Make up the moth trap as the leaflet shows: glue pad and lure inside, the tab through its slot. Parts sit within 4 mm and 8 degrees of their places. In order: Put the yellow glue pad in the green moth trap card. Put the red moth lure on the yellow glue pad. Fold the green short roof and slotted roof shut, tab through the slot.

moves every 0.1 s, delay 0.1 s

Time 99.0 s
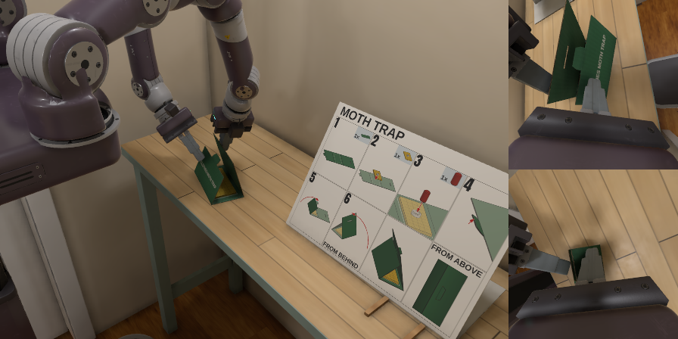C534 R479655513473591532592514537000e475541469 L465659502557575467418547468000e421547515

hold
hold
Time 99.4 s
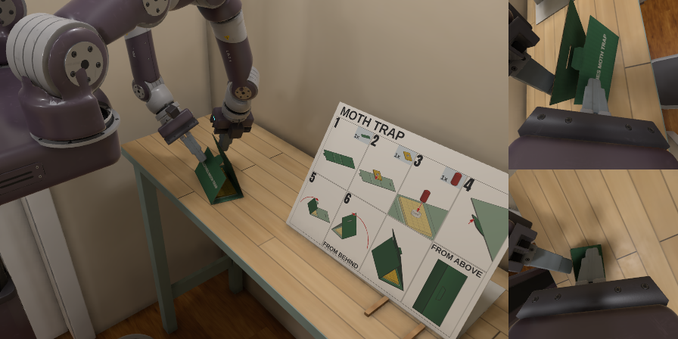C534 R479655513473591532592514537000e475541469 L465659502557575467418548468000e421548515

R496501498
R495502497
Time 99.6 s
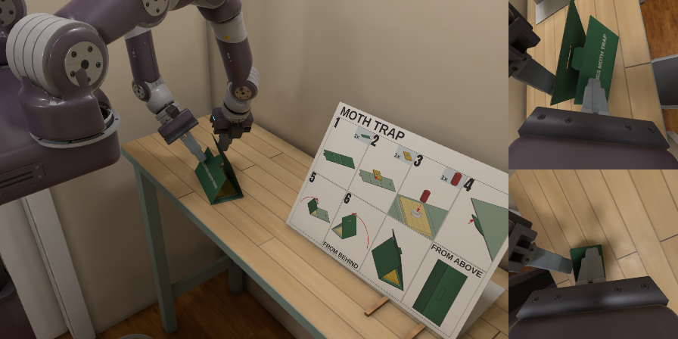C534 R479656513473591532592514537000e475541469 L465659502557575467418548468000e421548515

R495502497
R495502497
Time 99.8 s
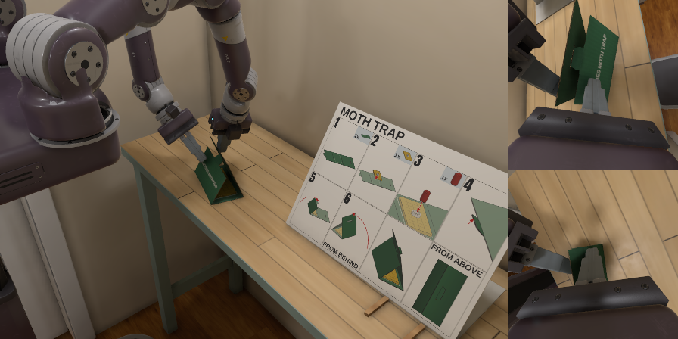C534 R477656513473591532592514537000e475542469 L465659502557575467418548468000e421548515

R494502497 L499500499
R494502497
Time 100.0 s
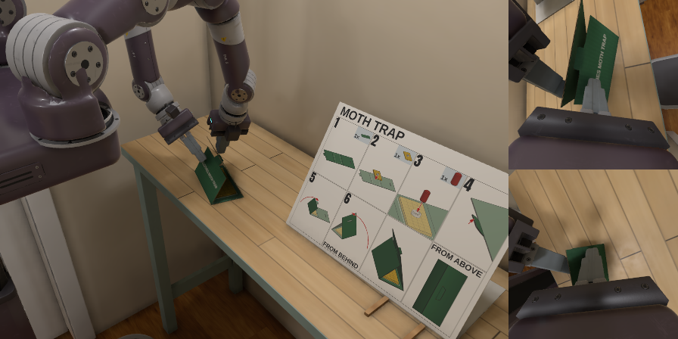C534 R476657512473591532592514537000e474542469 L465659502557575467418548468000e421548515

R494502497
L499499499
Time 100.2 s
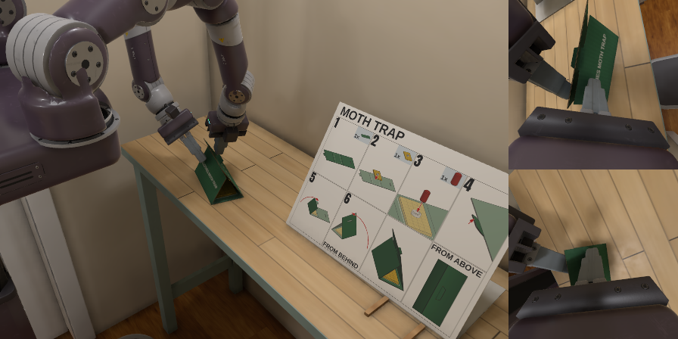C534 R475657512473591532592514537000e474542469 L465660502557575467418548468000e421548515

hold
hold
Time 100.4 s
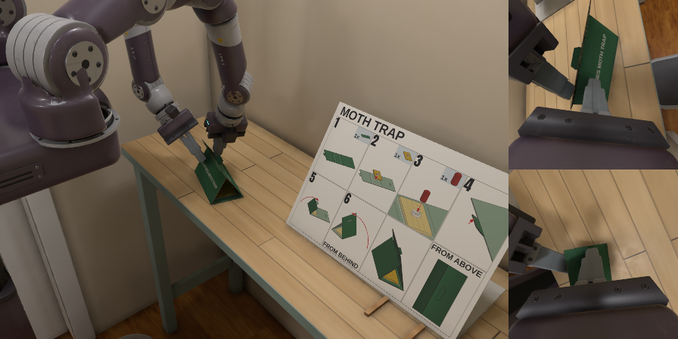C534 R475658512473591532592514537000e474542469 L465660502557575467418548468000e421548515

R504496501 L494496497
R511490503 L489491495
R519481502 L483482493
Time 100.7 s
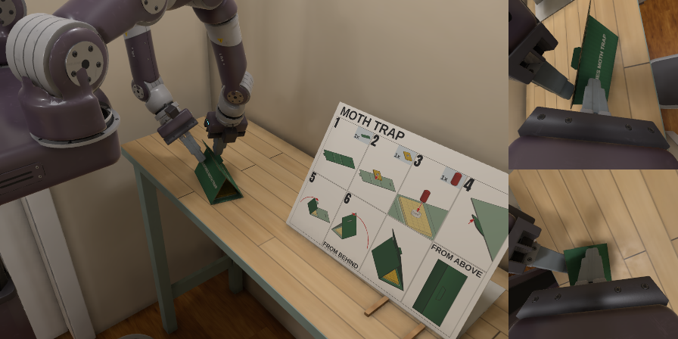C534 R475657512473591532592514537000e474542469 L464659502557575467418548468000e421547515

R523473498 L479474491
R525467494 L478467490
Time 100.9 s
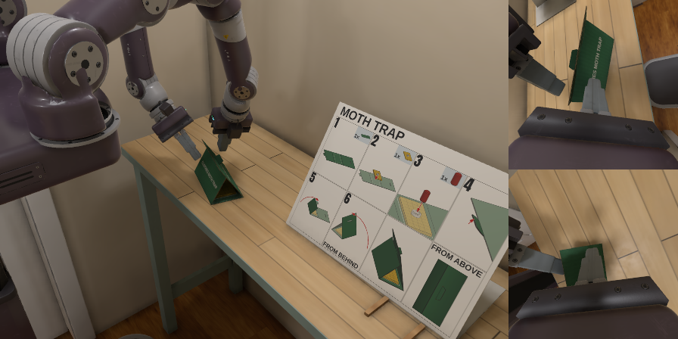C534 R479654513473591532592514537000e475540468 L461656501557575467418548468000e419544514

R523465492500500500540e506487493 L480465490500500500540e488466497
R521468491500500500540 L483467492500500500540
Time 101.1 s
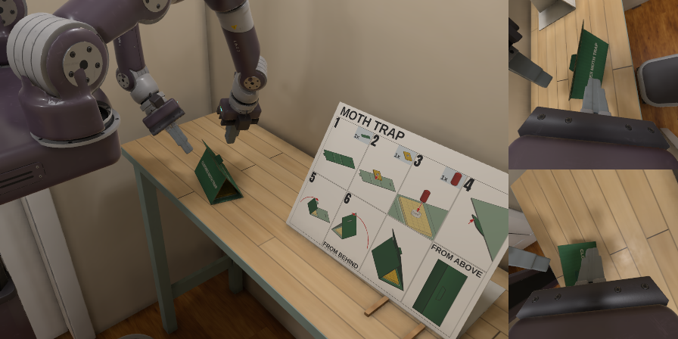C534 R486645511473591532592514537002e478533464 L455647499557575467419548468000e414533513

R517473492500500500540 L487473493499501500540
R510484495500500500530 L493483496499501500537
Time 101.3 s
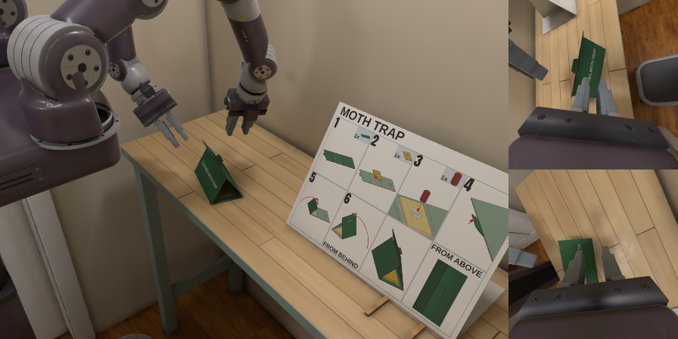C534 R489641510473591532592514537040e479531462 L453642498557575468419548468033e413530512

R503495498
hold
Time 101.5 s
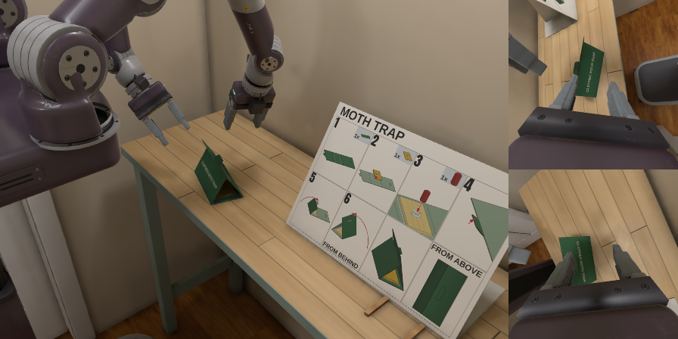C534 R492637509473591532592514537070e480528460 L451638497557575467418548468070e411526512

L499499499
hold
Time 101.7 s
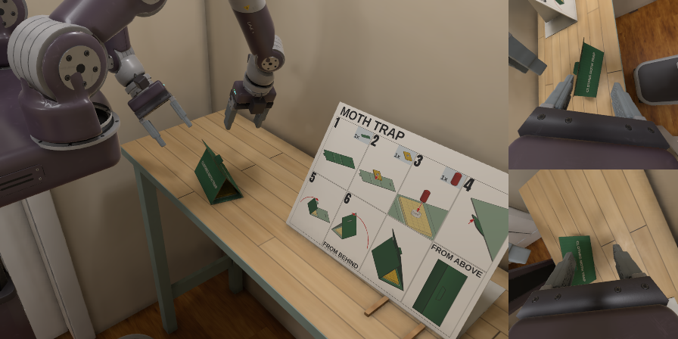C534 R492637509473591532592514537070e480528460 L451638497557575467418548468070e411526512

hold
hold
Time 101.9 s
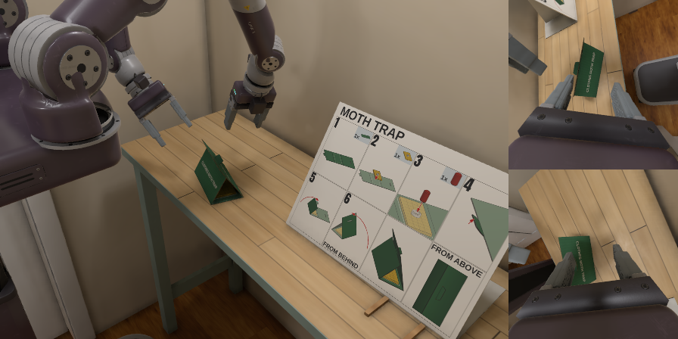C534 R492637509473591532592514537070e480528460 L451638497557575467418548468070e411526512

hold
hold
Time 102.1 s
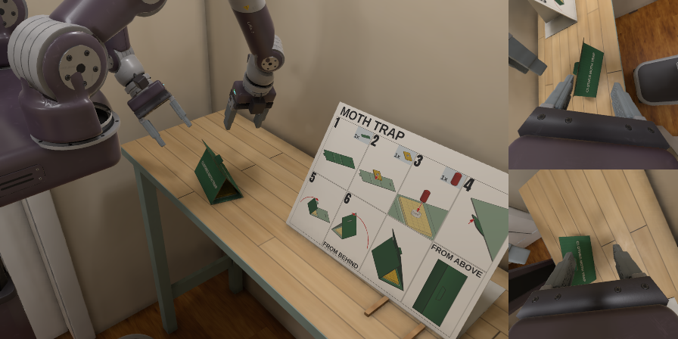C534 R492637509473591532592514537070e480528461 L451638497557575467418548468070e411526512

hold
hold
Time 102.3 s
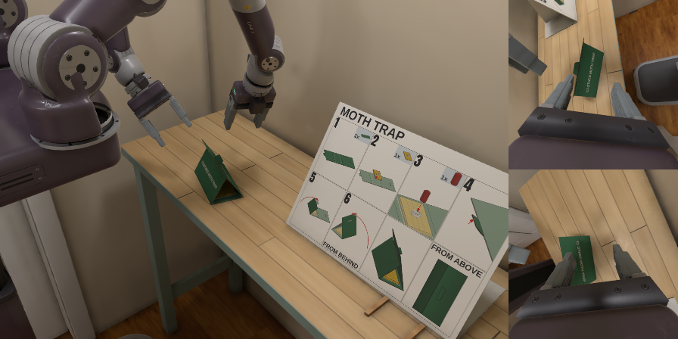C534 R492637509473591532592514537070e480528461 L451638497557575467418548468070e411526512

hold
hold
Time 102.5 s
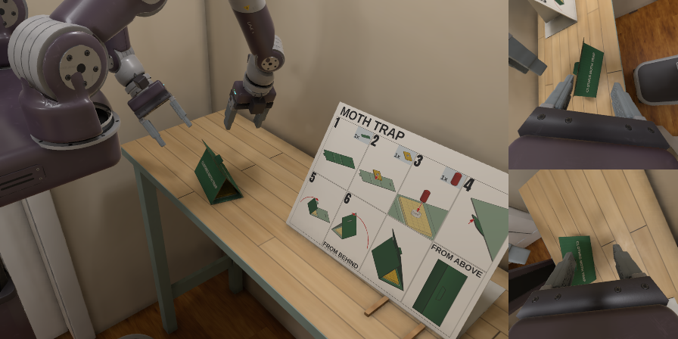C534 R492637509473591532592514537070e480528461 L451638497557575467418548468070e411526512

hold
hold
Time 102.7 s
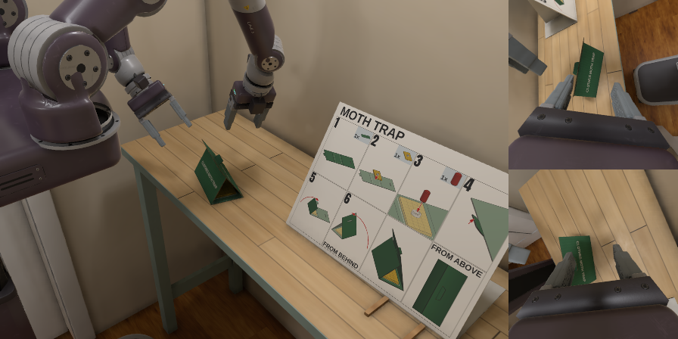C534 R492637509473591532592514537070e480528461 L451638497557575467418548468070e411526512

done
